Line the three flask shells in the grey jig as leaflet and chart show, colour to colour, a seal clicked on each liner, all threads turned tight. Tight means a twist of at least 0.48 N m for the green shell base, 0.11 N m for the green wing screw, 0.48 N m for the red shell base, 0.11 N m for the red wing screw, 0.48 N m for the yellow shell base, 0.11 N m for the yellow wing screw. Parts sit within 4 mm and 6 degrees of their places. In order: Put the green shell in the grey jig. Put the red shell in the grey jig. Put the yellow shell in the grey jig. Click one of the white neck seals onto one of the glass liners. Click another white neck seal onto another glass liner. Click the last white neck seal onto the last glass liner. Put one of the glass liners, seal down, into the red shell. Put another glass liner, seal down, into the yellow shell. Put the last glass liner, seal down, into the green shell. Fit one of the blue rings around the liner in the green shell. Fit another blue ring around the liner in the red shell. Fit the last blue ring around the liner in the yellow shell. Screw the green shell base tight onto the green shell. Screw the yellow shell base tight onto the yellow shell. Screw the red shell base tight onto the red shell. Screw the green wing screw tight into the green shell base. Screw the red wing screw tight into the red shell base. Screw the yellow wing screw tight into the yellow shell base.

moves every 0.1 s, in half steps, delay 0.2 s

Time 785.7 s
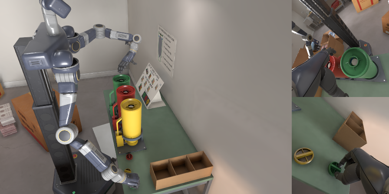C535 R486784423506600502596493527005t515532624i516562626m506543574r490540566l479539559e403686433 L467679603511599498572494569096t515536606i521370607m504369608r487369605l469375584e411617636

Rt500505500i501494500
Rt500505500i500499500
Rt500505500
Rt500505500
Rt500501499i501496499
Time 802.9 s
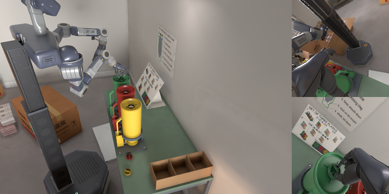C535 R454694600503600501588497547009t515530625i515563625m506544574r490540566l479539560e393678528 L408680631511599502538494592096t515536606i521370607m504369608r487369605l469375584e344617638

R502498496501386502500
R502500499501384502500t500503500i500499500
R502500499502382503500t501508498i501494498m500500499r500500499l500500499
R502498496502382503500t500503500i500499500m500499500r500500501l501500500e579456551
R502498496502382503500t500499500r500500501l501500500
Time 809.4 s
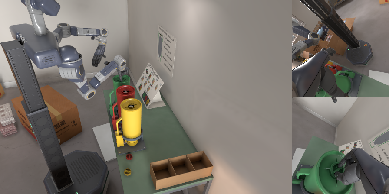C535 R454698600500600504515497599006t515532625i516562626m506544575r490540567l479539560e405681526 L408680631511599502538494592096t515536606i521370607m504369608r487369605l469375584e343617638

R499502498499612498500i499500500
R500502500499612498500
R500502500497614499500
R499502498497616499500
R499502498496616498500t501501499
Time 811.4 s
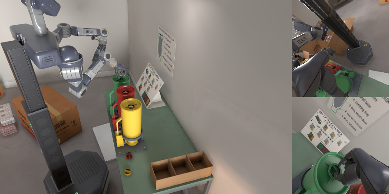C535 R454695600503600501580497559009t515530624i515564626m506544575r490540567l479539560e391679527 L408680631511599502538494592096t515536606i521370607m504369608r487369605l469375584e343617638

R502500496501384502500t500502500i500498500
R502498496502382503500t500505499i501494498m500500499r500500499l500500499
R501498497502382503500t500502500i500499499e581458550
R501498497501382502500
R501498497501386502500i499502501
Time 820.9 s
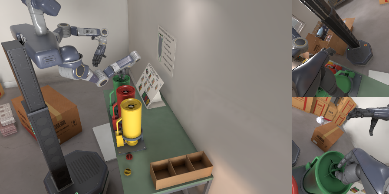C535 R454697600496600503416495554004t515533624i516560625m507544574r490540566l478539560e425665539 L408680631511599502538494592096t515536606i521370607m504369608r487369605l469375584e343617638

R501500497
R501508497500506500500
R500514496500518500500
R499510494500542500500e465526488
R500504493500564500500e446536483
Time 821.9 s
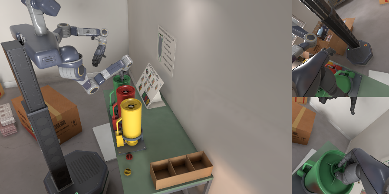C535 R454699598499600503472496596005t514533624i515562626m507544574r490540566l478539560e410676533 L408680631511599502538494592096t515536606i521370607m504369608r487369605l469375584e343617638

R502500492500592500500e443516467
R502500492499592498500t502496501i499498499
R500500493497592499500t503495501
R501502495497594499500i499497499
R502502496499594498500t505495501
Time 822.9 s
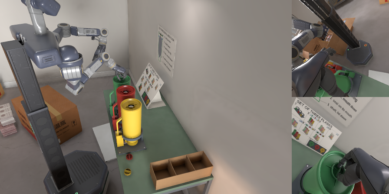C535 R455699598504600501598496517006t507531623i517560625m507544574r490540565l479539559e386676529 L408680631511599502538494592096t515536606i521370607m504369608r487369605l469375584e344617638

R502498492498512501500m500500497r500500497
Rt511506500i499497499m500500497r500500497l501500498
Rt510506500m500500497r500500497l500500498
R500500493497496499500m500500497l500501498
R500500493498474501500m500500497r500501498
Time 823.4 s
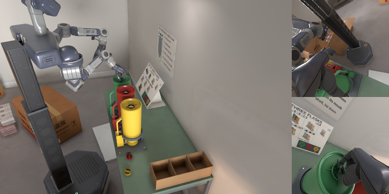C535 R455699598504600501600496500005t506532623i517559625m507544569r490540561l479539555e385672533 L408680631511599502538494592096t515536606i521370607m504369608r487369605l469375584e343617638

R499500494498452501500t509505500i499498499m500500499r500502499
R498500497498432501500t508504500i499499500m500500501r500502500l500500501
R497502499498420501500t506503500m500500503r500501502
R498502501500416500500t503502500i499499500r500500503l500500502
R497500502500416500500t501501500m500500503l500500502e524516486
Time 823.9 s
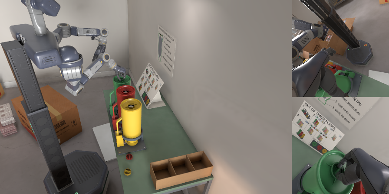C535 R455699598503600502592496540004t513533624i516561625m507544567r490541559l479540554e386677528 L408679630511599502538494592096t515536606i521370607m504369608r487369605l469375584e343617638

R497500502500424500500r500499502
R498498501501440502500m500500502l500500501
R497490499501466502500t500499500i500501500m499500502r500500502l500500501
R497478499500486500500t500497500i500503500m499500502r500500502l501499503
R497458499500496500500t499496500i499504500m500500503
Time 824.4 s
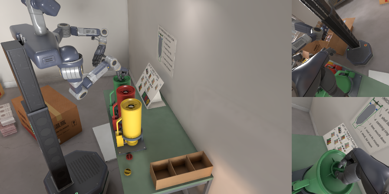C535 R454699599502600503550496587003t516534624i516560625m507544570r490540563l478540556e392681524 L408680631511599502538494592096t515536606i521370607m504369608r487369605l469375584e343617638

R499448498m500500502r500500502
R499466498m500500502l500500501
Ri500501500
hold
hold
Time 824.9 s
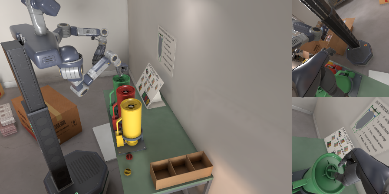C535 R454690599502600504547496588008t515530624i515563625m506544574r490541565l479539559e393678529 L408680631511599502538494592096t515536606i521370607m504369608r487369605l469375584e343617638

hold
L476500510500496504500
L449504524500490507500
L423506534499486510500e449498500
L405506540499484514500e442492497
L399506542500482516500e440490494
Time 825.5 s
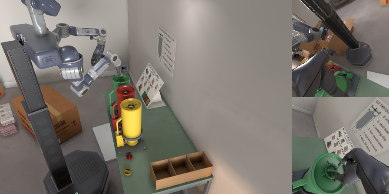C535 R454690599502600503547496588009t515530624i515563625m506544574r490541565l479539560e393678529 L403680633508600503535495594096t515536606i521370607m504369608r487369605l469375584e339618639

L404506538500482516500e447494492
L423504532501486513500
L445504521501490509500
L473502509
L491498501
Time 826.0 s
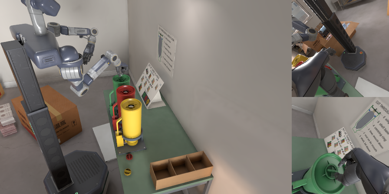C535 R454690600502600503547496588009t515530624i515563625m506544574r490541565l479539560e394678529 L378682645494600503521499598096t515536606i521370607m504369608r487369605l469375584e324616637

L501498497501500502500
L501498497
B500500499
B500496491
B500490475
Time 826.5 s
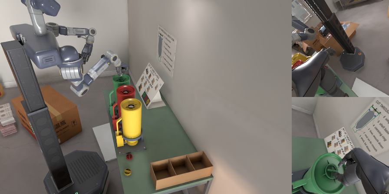C535 R454690599502600503547496588009t515530624i515563625m506544574r490541565l479539560e394678529 L374683647492600503518499598096t515536606i521370607m504369608r487369605l469375584e322616637

B500484458
B499480445
B499477437
B499475435
B499476438
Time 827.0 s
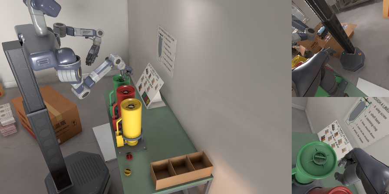C535 R467690583502600503557496582009t515530624i515563625m506544574r490541565l479539560e399678519 L393683639493600503530499596096t515536606i521370607m504369608r487369605l469375584e340616635

B499480447
B499485459
B500491475
hold
hold
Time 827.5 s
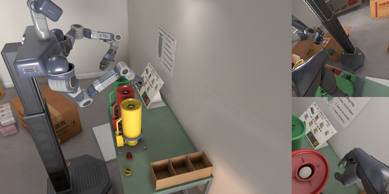C535 R487690547503600503573496568009t515530624i515563625m506544574r490541565l479539560e407678500 L427682618493600505549499587096t515536606i521370607m504369608r487369605l469375584e373616626

hold
hold
hold
hold
hold
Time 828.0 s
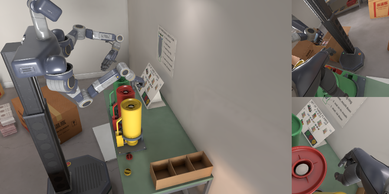C535 R488690546503600502574496567009t515530624i515563625m506544574r490541565l479539560e407678499 L428683618494600505550499586096t515536606i521370607m504369608r487369605l469375584e376616625

hold
hold
R518500475501504495500t500502500i500498500
R539502449504508491500t501512497i501489497m500500498r500500499l500500499
R556506422505510485500t501505499i501496499m500500499r499500500l501500500
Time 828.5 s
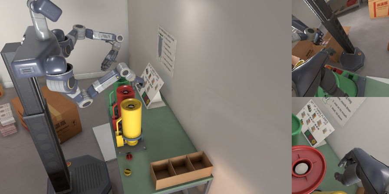C535 R488690545503600503574496567009t515530624i515563625m506544574r490541565l479539560e407678499 L429683617494600505551499586096t515536606i521370607m504369608r487369605l469375584e376616625

R566510407506512483500t501514496i502487496m500500497r500500498l500500498
R560522397507512484500t499494502i499506502m500500501r500500501l500500501e505526457
R544534394507512484500t499493502e495530449
R523548393506512487500
R505560395505512492500
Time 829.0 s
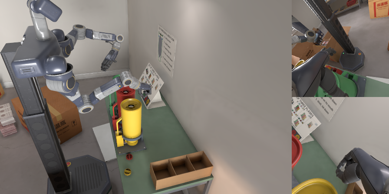C535 R503693525516599506579484559000t516540622i517554623m506544572r490541564l479539558e410684491 L429682617494600505551499586096t515536606i521370607m504369608r487369605l469375584e376616625

R487570400505510497500
R475580410504508502500
R465586418503508505500
R460592429502508508500
R456596438502508511500
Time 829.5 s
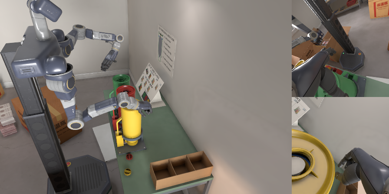C535 R504710498522597509583477550006t515532624i515562625m506544574r490541566l479539560e401694464 L429682617494600505550499586096t515536606i521370607m504369608r487369605l469375584e376616625

R451600445500510512500
R448604452500512512500
R445606463499514510500
R446608472499516510500
R448608475498516508500
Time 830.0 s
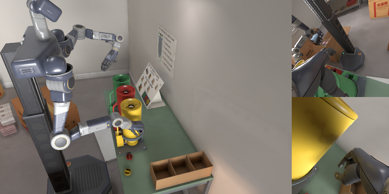C535 R491737482514599508589484542006t515532624i515562625m506544574r490541566l479539560e394690427 L429682617493600505551499586096t515536606i521370607m504369608r487369605l469375584e376616625

R454610481495518508500
R462608488494516506500
R476590495495512503500
R486566499497508502500
R494534501
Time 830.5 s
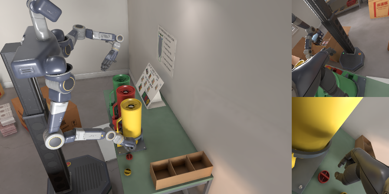C535 R478767476508600503596492528006t515532624i515562625m506544574r490541566l479539560e387690429 L429682617494600505551499586096t515536606i521370607m504369608r487369605l469375584e376616625

R497510499
hold
R498500497
R498502497500502500500
R500514496500504500500
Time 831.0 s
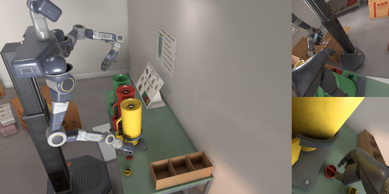C535 R476776477507600502597493525006t515532624i515562625m506544574r490541566l479539560e387691434 L429683617494600505551499586096t515536606i521370607m504369608r487369605l469375584e376616625

R500528496500504500500
R498534497
R499530498
R499518498
hold
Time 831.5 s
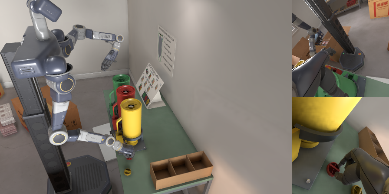C535 R476783476507600501597493522006t515532624i515562625m506544574r490541566l479539560e388692438 L429683617494600505551499586096t515536606i521370607m504369608r487369605l469375584e376616625

hold
Rt500504500i500496500
Rt500505500
Rt500505500i500495500
Rt500501500i500499500
Rt501505498i501495498m500499499r500500499l500500499
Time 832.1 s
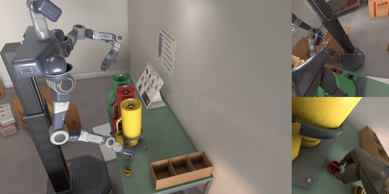C535 R476784476507600501597493522003t515534624i516560626m506544574r490541566l479539560e389693439 L429683617494600505551499586096t515536606i521370607m504369608r487369605l469375584e376616625

Rt501509497i502491497m500500497r500500497l501500497
Rt501511496i502490496
Rm500500497r500500497
Rt501512497m500500497r500500497l501500497
Rt501512496m500500497
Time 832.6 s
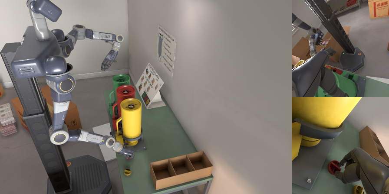C535 R476784476507600501597493522001t515534624i516558625m506544572r490541564l479539558e389693439 L429683617494600505551499586096t515536606i521370607m504369608r487369605l469375584e376616625

Rm500500497r500500497
Rt501509497i501493498l500500499
Rt500503499i500498499m500500501r500500501l500500501
Rt500499500i500501500
Rt500498500i500502500
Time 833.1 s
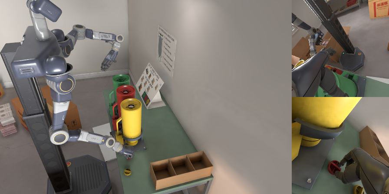C535 R476784476507600501597493522001t515534624i516557625m506544568r491540560l479539555e389693439 L429683617494600505551499586096t515536606i521370607m504369608r487369605l469375584e376616625

Rt500496500i500503500
hold
Rm500500502r500500501l500500501
Ri499502500r500500502l500500502
R500494500t500502500i499502501m500499504r499500504l500500504
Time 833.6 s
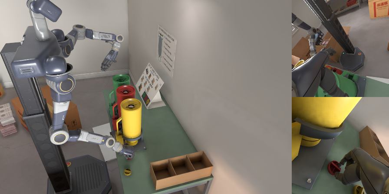C535 R476784476507600501597493522006t515531624i516560625m506544569r491540561l479539556e389693439 L429683617494600505551499586096t515536606i521370607m504369608r487369605l469375584e376616625

R500470500t501506499i500498500l500500502
R499444498t500501500i499500500l500500502
R499440498501498497500m500500501r500500501e488488465
R500454500e494492471
R500494500500498500500e503500493
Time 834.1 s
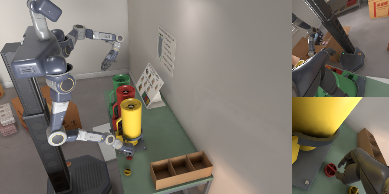C535 R476776476507600501597493522004t515533624i516561625m506543574r490540565l479539559e387692436 L429683617493600505551499586096t515536606i521370607m504369608r487369605l469375584e376616625

R499528498
R497526499501498502500
R497510499
L498498497
hold
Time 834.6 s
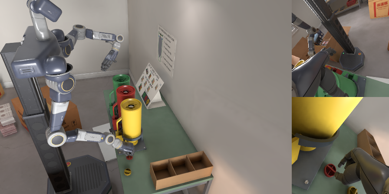C535 R476777476507600502597493524006t515532624i515562625m507543574r490540566l479539560e387691434 L429683617493600505551499586096t515536606i521370607m504369608r487369605l469375584e376616625

R499500498500504500500
R498510501500514500500
R499520503500522500500
R501530502500518500500
R500536500
